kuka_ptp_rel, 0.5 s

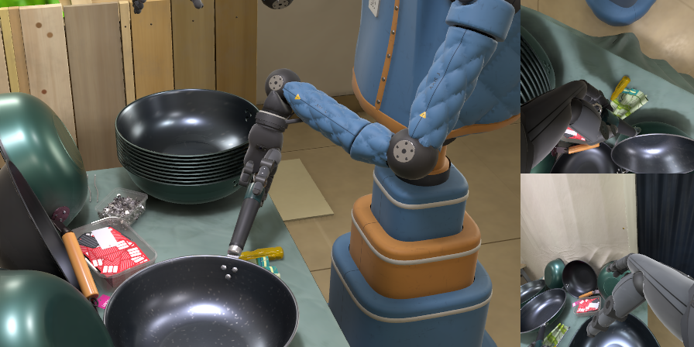R joints 40 31 -17 112 59 -68 49, 550 -128 419, 6 76 -64, 99 4 15, 96, tips 17 -13 122, 29 106 123, 6 107 125, -18 107 121. L joints 29 17 -55 103 -5 -106 -64, 453 197 135, 49 80 -34, -5 42 91, 25, tips 17 -25 123, 25 -66 125, 6 -67 125, -14 -43 56. Torso joints 413. Camera 828 1543 1008, -24 -83 -51, -96 27 1

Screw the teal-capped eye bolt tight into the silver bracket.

L: GRIP(33.9)
L: SET_thumb({thumb_x -3.0, thumb_y 35.3, thumb_z 11.1})
L: SET_index({index_x 1.7, index_y -22.6, index_z 6.1})
L: SET_middle({middle_x 0.0, middle_y -21.4, middle_z 6.4})
L: SET_ring({ring_x -0.1, ring_y -0.1, ring_z 1.4})
